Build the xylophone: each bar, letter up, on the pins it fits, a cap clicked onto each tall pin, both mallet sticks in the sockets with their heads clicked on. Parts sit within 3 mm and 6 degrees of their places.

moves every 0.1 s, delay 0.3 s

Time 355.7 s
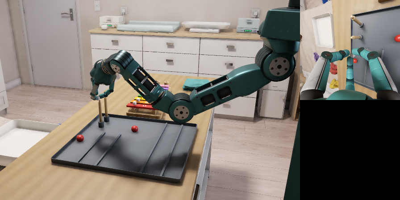C520 R448600544469587538554549432011t500490650i513507652m486508652e527600504

R531501553500519499500
R531503552501519500500
R531509552501518500500
R530517551500517500500
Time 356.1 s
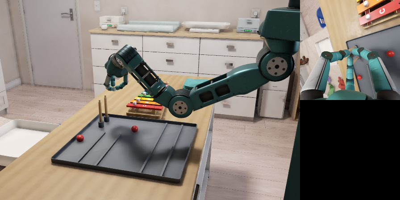C520 R462599567481587546532549419011t500490650i513507652m486508652e529599514

R529525549500516500500
R527530545500515500500
R523531538501513500500
R518528531501510500500
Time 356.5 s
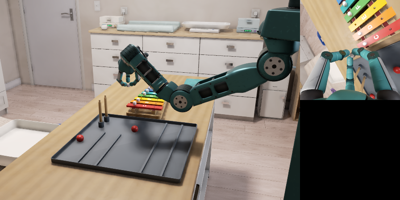C520 R476603590494587549509549414011t500490650i513507652m486508652e532598525

R512521520500506500500
R506514510
R502508504
R501503502
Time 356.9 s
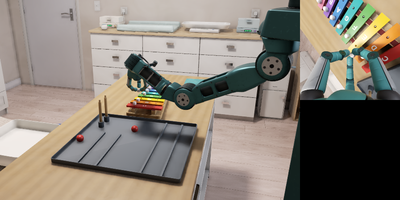C520 R487616607504587550492550414011t500490650i513507652m486508652e536599533

R501501500
hold
R500500500
hold
